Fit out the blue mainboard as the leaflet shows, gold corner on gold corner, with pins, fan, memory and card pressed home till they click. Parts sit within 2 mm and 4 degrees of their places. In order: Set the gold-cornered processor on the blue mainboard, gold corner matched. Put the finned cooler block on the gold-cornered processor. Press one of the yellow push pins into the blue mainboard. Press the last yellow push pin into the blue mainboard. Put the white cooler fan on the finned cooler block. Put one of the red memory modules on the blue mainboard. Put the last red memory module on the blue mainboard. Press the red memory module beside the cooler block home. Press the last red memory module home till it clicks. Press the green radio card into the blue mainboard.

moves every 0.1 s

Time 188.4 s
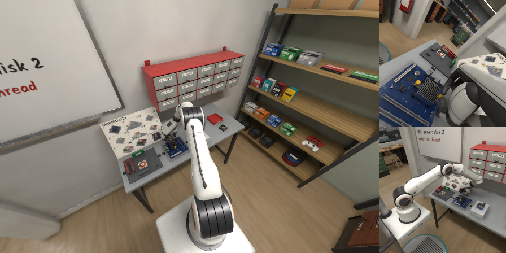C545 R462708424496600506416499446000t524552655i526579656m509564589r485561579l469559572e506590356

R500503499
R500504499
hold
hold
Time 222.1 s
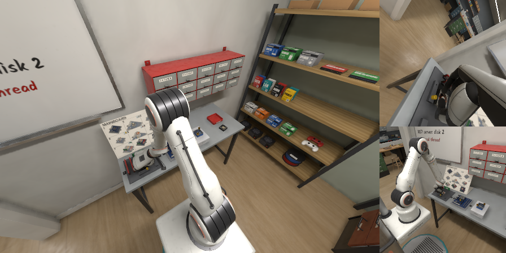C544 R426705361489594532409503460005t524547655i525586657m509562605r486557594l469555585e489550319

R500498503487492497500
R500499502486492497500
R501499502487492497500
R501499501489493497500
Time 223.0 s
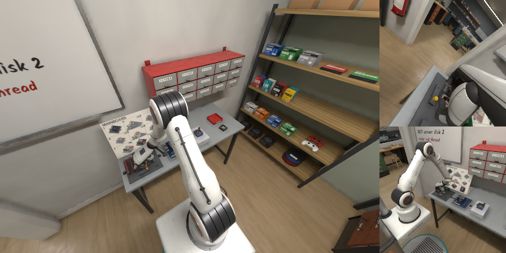C544 R427705361492599508416498446005t524547655i525586657m509562605r486557594l469555585e488557328

R502514498499500499500
R502515498
R502510498
R502505499
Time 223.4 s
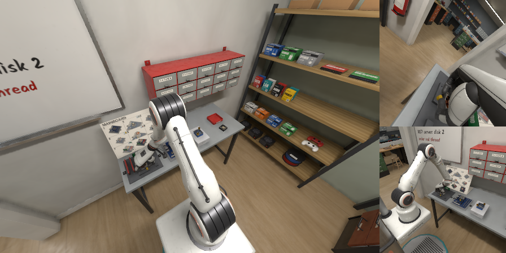C544 R427711361493600507416498446005t524547655i525586657m509562605r486557594l469555585e487561331

R502503499
hold
hold
hold
Rt500505500i500495500
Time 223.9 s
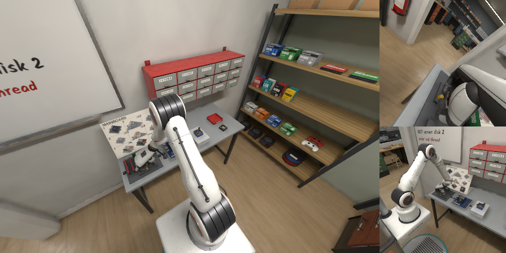C544 R427712361493600507416498446005t524547655i525586657m509562605r486557594l469555585e487561331

hold
Ri500494500
Rt500503500i501494500
Rt500503500i501494500
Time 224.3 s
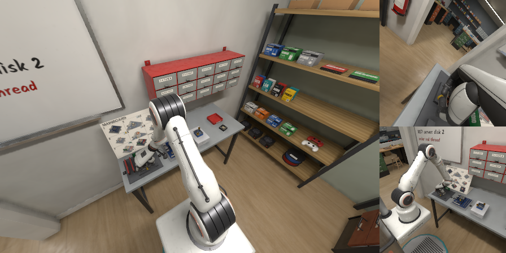C544 R427712361493600507416498446000t524552655i526580657m509562605r486557594l469555585e487561331

Rt500499500i500499499
Rt500501498i500497497m500500499r500500499l501500499
Rt501504497i501495496m500500496r500500496l501501497
Rt501506497i501494497m500499495l501501496
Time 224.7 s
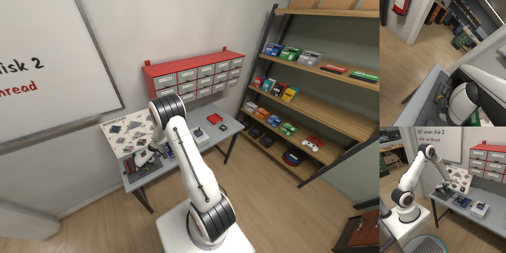C544 R427712360493600507416498446000t524551655i526579656m509562604r486557593l470555584e487561331

Rt501504498i501497499m500500495r500500496l501501496
Rt500503499i500498500m500500495r500500496l501501496
Ri500498499m500500496r500500496
Rm500500496r499501496l500501497
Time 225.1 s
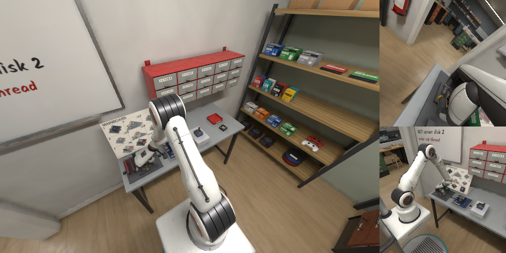C544 R427712360493600507416498446000t524551655i526579657m509562597r486557587l470557578e487561331

Rm500501497
hold
hold
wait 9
R500498499
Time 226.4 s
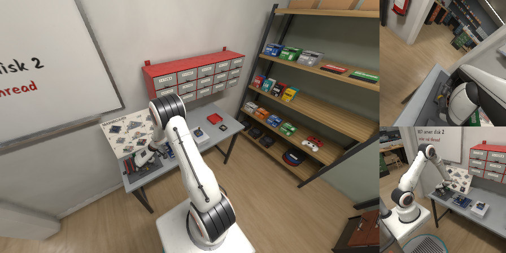C544 R427712360493600507416498446000t524551655i526579657m509563594r486558585l470558577e487561331

hold
hold
hold
R501498500t501503498r500501499
hold
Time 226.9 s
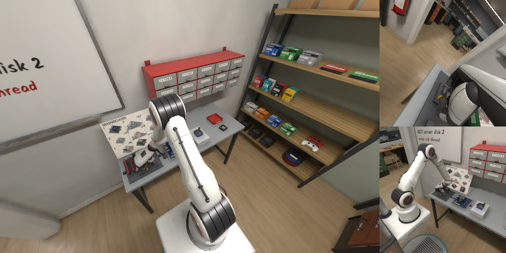C544 R427712360493600507416498446000t524551655i526579657m509563594r486558585l470558577e487561331

R501496500l500500499
R501496499r500501499
hold
hold
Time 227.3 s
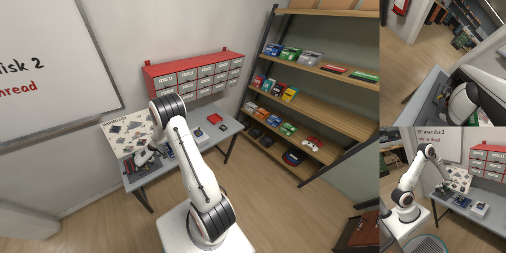C544 R427711360493600507416498446000t524551654i526579657m509563594r486559584l469558576e487560330

R501499500
hold
Rt501504498m500500499
Ri501496499m500500497r500501498l500501498
R501498500t501505498m500501496r500501497
Rl500501497
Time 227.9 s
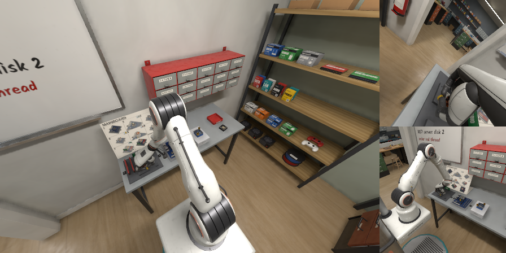C544 R427710360493600507416498446000t525552654i526579657m509563592r486560582l469559574e487560330

R501498499t501505498i501495498m500501498r499501498
hold
hold
hold
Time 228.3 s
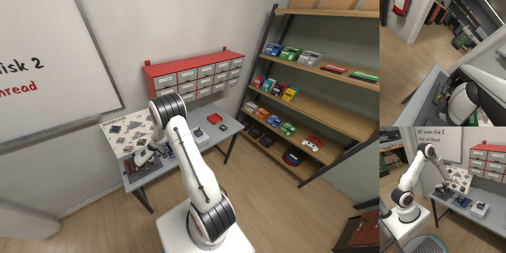C544 R427710360493600507416498446000t525552654i526579658m509564590r485560580l469559573e487560330

R501485501
R502471503
R510469517500500499500t501506498m500500499r500501499
R518478530
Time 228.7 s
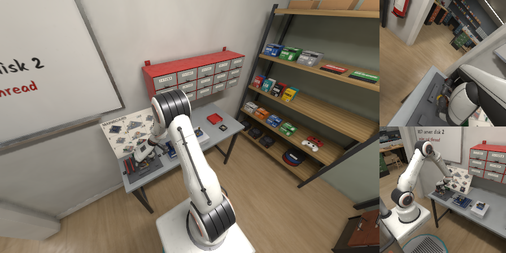C544 R430700366494600507416499446000t525552654i526579658m509564589r485561580l469559573e491555328

R523488541499500499500t501507497i501493496
R525495543i501492495
R526499544499500499500t501508496i501491495
R526499544t501510495i502490494
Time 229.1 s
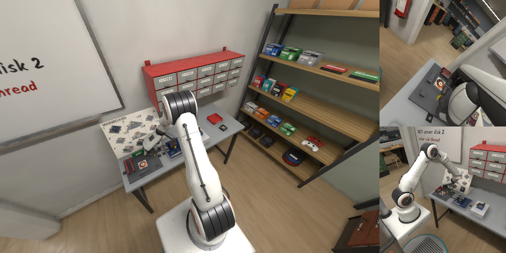C544 R440698384494600505416498446000t525552655i526579658m509564589r486561580l469559572e496559334

R526499544500500498500t501511495i502489494
R525499543
R524499543500501498500
R525499544
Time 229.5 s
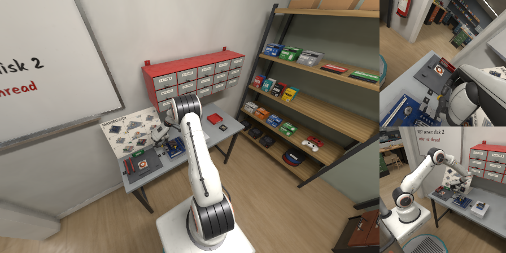C545 R451698403496600504415499447000t524552655i526579658m509564589r486561580l469559572e501568343

R525499543500500499500
R524500541500500499500
R521504538
R518509532501500499500
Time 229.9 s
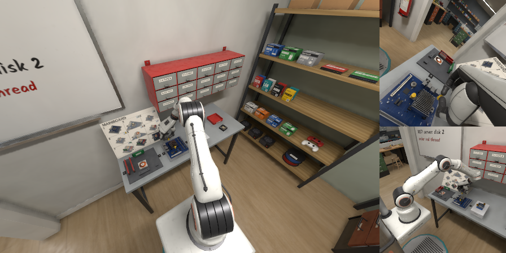C545 R461699420497600503416499446000t524552655i526579658m509564589r486561580l469559572e505580352

R511515519
R504518507501500499500
R501513501
Rt502507497i502492496
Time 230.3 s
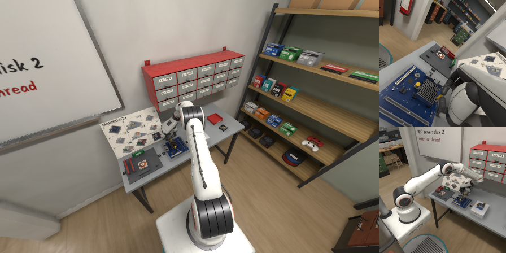C545 R463705424498600504416500446000t524552655i526579658m509564589r486561580l469559572e506589356

Rt502508496i502491495
Rt501505498i501494497l501501499
hold
hold
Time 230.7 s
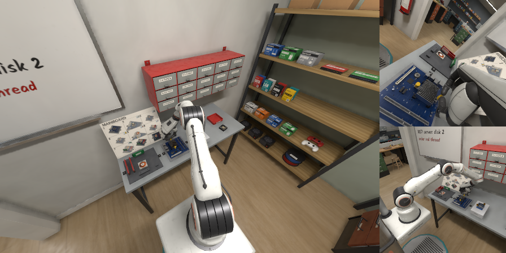C545 R463705424498600504416501446000t525552655i526579658m509564589r486561579l469560572e506588356

R499499499
hold
hold
hold
R500501498
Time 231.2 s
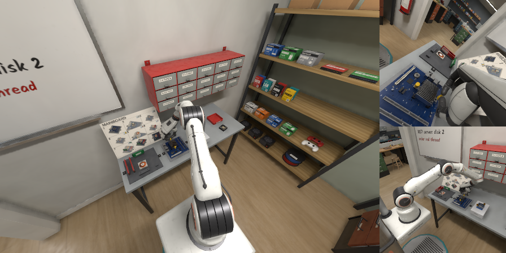C545 R463705424498600504416501446000t525552655i526579658m509564589r486561579l469560572e506588356

R499503498
R499504498
R499502499
R500501499
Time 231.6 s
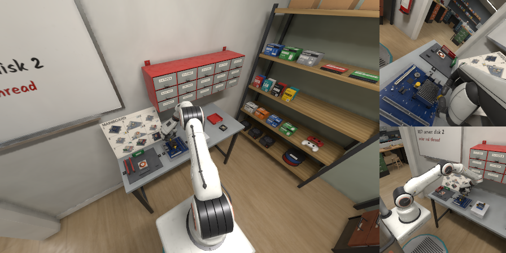C545 R462707424498600504416501446000t525552655i526579658m509564589r486561579l469560572e506589356

hold
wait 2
R501500499
hold
R501501500
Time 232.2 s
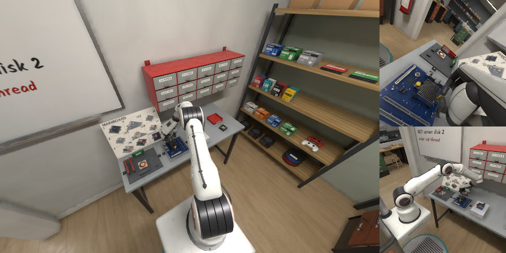C545 R462707424498600504416501446000t525552655i526579658m509564589r486561579l469560572e506589356

R500501500
hold
hold
R501500498
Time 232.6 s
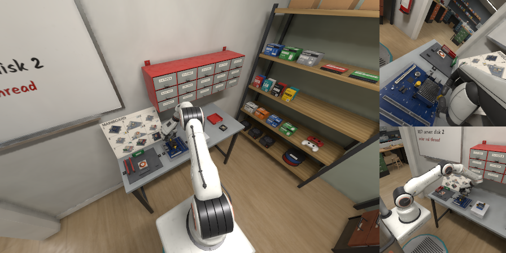C545 R462708424498600504416501446000t525552655i526579658m509564589r486561579l469560572e506590356

hold
R501501499
R500501499
R500501499i501493496l500500501
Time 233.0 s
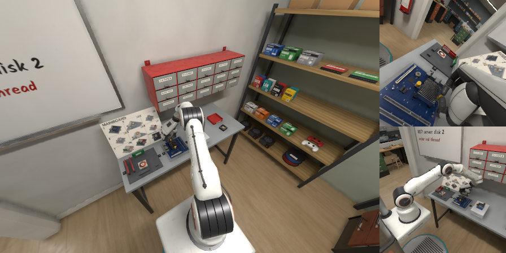C545 R463708424498600504416501446000t525552655i526579658m509564589r486561579l469560572e506590356

Rt501507497i502492496
Rt501508496i502491495
Rt501509496i502490495
Rt501513494i502487492m500500501l501499500
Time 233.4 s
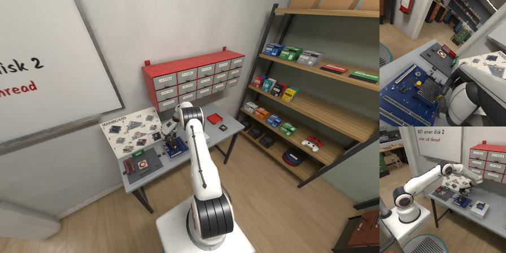C545 R462708424498600504416501446000t525552655i526579658m509564589r486561580l468560572e506590356

Rt503521489i504479487m500499502r500499501l501499501
R500501500t504527485i506473482
R500502500t504528484m499500500l501500500
R501503499i506473481m500501499r500501499
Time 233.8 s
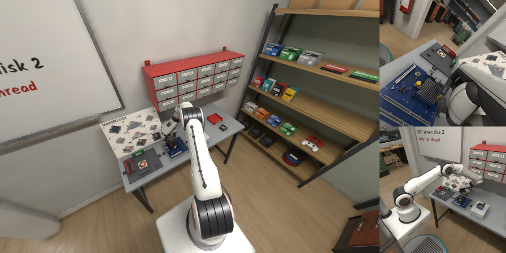C545 R462708424498600504416501446000t524552655i526579658m509563591r486560581l469559573e506590357

R501504499
R501504499
hold
hold
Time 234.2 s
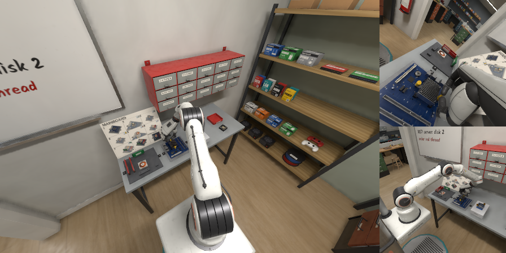C544 R462709424498600504416501446000t524552655i526579658m509564590r486561580l469559572e506591357

R501505499
R501507499
R501508499
R501509499
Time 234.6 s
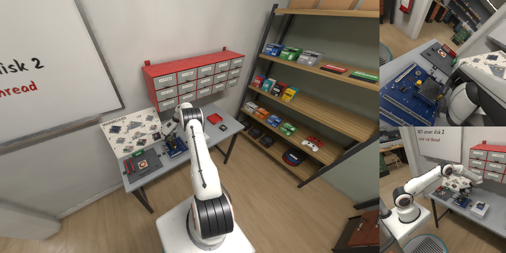C544 R462710424498600504416501446000t524552655i526579658m509564590r486561580l469559572e506591357

R502510499
R502509499
hold
R501509498
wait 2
R502505498t502515493i503485492
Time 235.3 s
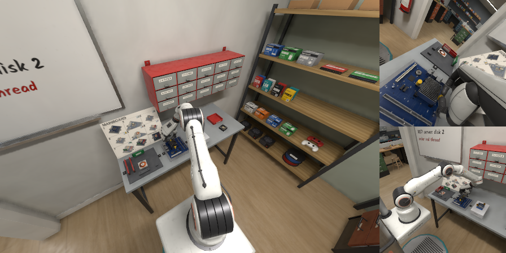C544 R462710425498600504416501446000t524552654i526579657m509564590r486561580l469559572e506592358

R502502498t500499500i500499500
R501501498i500501500
R501499498t500498500i500502500
Rt500497500i500503500
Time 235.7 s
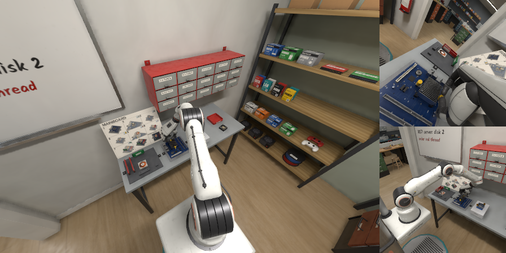C545 R463710424498600504416501446000t524551655i526580657m509564590r486561580l469559572e506591357

R501497500t500496500i499505500m500499502r500499501l500499501
R501495500i499505500m500499507r500497504l501497504
R500491499m500499508r500498504l501497508
R500485498i500502499m499500509r500498509l501498507
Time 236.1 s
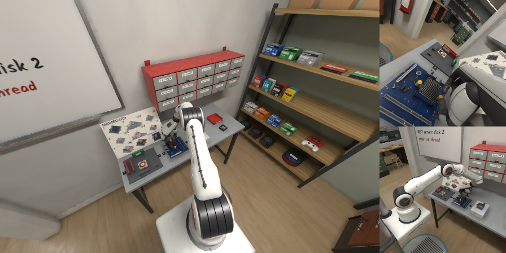C545 R463709424498600504416501446005t524547655i525585657m509563594r486559583l469557575e506590356

R500478499i500500499m499500504l500499503
R500472499m500500503r500500505l501500502
R500469499m500500503r500500503l501500502
R500474499r500500503
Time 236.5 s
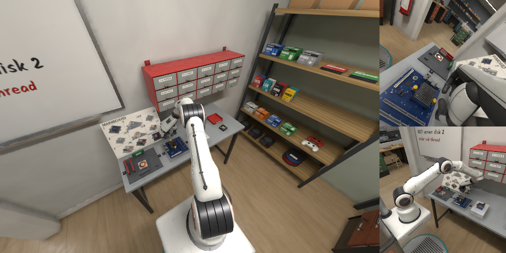C545 R463698424498600505416501446006t524547655i525586657m509562601r486558591l470556581e507583354

R501481499m500500503l500500503
R501490499m500500503r500499502
Rl500500502
Rm500500502
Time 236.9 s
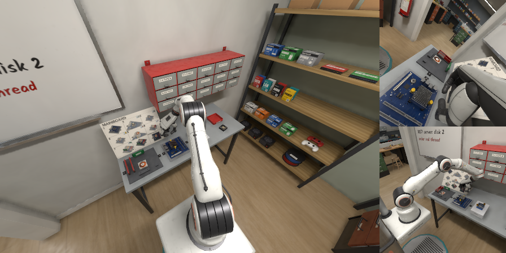C545 R463692424498600504416501446006t524547655i525586657m509562604r486557594l469555584e507581353

hold
hold
Rt501496506i499506508
Rt500479518i496525520
Rt501461522i495548520
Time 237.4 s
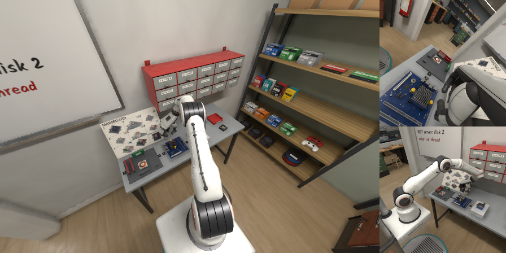C545 R463693424498600504416501446016t524541662i523595667m509562605r486557594l469555584e507581353

Rt500448514i498548510
Rt499458503i501530501
Rt497476498i502516497
Rt497490498
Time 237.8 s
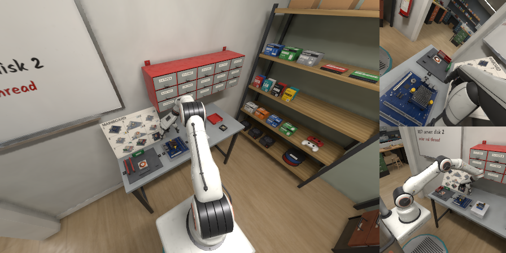C545 R463693424498600504416501446094t523487676i522644677m509562605r486557594l469555584e507581353

Ri500505499
Rt499503501i499499501
R494500492t500511501i499486502
R484500480501501501500t500511501i500488502
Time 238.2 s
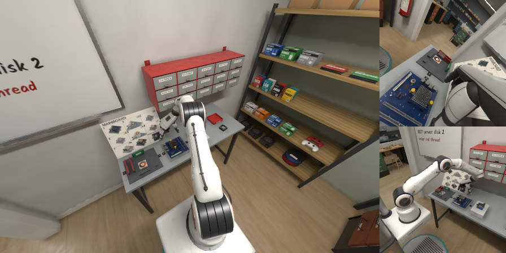C545 R463693424498600504416501446097t521486676i521647677m509562605r486557594l469555584e506580352

R475500468503501502500t500511500i500491500
R470500460503500502500t500511500i500492500
R468502457503500502500t500513500i500488500
R467503457503501503500t500513500i500488500
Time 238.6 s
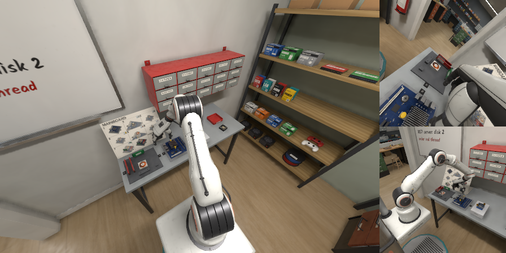C545 R451693410496600508415501447074t521501677i521631678m509562605r486557594l469555584e501568344

R468504458502501503500t500512500i500489500
R467505458502501503500t500511500i500488500
R467507458502501503500t500510500i500489500
R468509458502501503500t500505500i500494500r500500499
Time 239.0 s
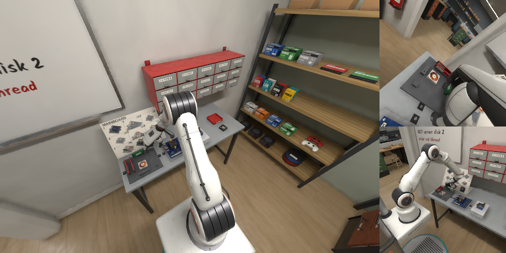C544 R436696392493599512414500449051t521517677i521616678m509562605r486557594l469555584e495560335

R468510458503500503500t501520498i502480498m500500496r500501497l501501497
R469509459503500503500t500501500i500499500m500500501r499500500l501500500
R472508463502500503500t501509499i501491499m500499500r499500500l501500500
R479506472501501503500t500492501i499509501m500500502r500500502l500499502
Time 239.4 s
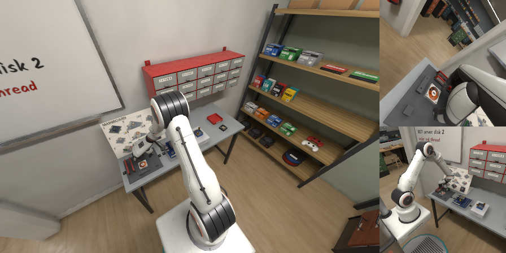C544 R422700374490598517414500449034t522528676i522604678m509562604r486557592l470556583e489557328

R487504484
R495501494
R500499499t499498500
hold
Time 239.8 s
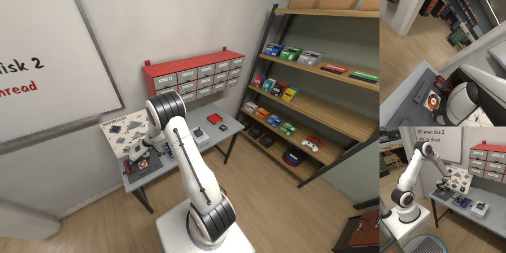C544 R417702368488598517413499450042t522523677i521610678m509562605r486557594l470555585e487556326

R501499500
R500505501500499501500
R500514502
R500518503
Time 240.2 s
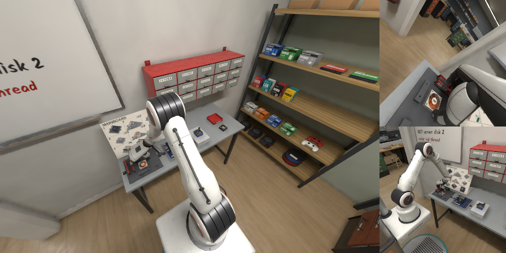C544 R417704369487598517414498449042t521523677i521610678m509562605r486557594l470555585e486559328

R499517502501500501500
R499514502
R500512501
R500508501
